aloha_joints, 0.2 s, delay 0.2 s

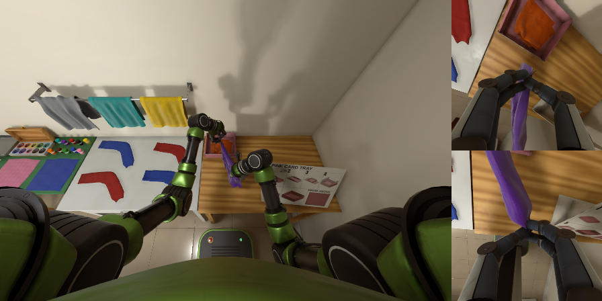R joints -17 -7 126 34 -102 102, 415 -71 301, 23 -5 -97, 22 -97 10, 0, tips 0 -5 141, 12 7 145, -12 6 144. L joints -11 21 88 35 -75 128, 640 40 301, 13 -9 -99, 44 -89 14, 0, tips 0 4 141, 12 -6 144, -12 -6 144. Torso joints 808. Base. Head 0 57. Camera 103 0 1020, 54 0 -84, 0 -100 0
[-0.195, 0.372, 1.540, 0.605, -1.317, 2.233, 0.00, 0.000, 0.004, 0.141, 0.012, -0.006, 0.144, -0.012, -0.006, 0.144, -0.303, -0.120, 2.197, 0.593, -1.779, 1.781, 0.00, 0.000, -0.005, 0.141, 0.012, 0.007, 0.145, -0.012, 0.006, 0.144, 0.808, 0.000, 0.000, 0.000, -0.001, 1.002]

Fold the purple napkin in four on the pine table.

[-0.244, 0.398, 1.504, 0.523, -1.270, 2.346, 0.00, 0.000, -0.007, 0.135, 0.012, 0.004, 0.139, -0.012, 0.004, 0.139, -0.233, -0.130, 2.204, 0.539, -1.813, 1.652, 0.00, 0.000, 0.006, 0.135, 0.012, -0.003, 0.140, -0.012, -0.004, 0.139, 0.808, 0.000, 0.000, 0.000, 0.000, 1.002]
